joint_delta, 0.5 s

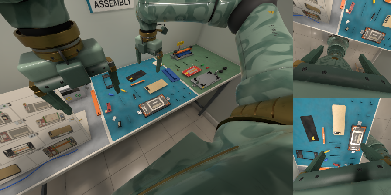R joints 123 51 -110 97 139 -107 -28, 506 -291 1040, -1 -1 -100, -96 -27 2, 110. L joints 133 11 -93 105 155 -102 124, 349 -19 1131, 0 0 -100, 0 -100 0, 110. Torso joints 296. Base. Camera 146 -42 1326, 52 -35 -78, -55 -83 0

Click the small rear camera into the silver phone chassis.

R467471501493458553328500 L497500499501497502500500 T502
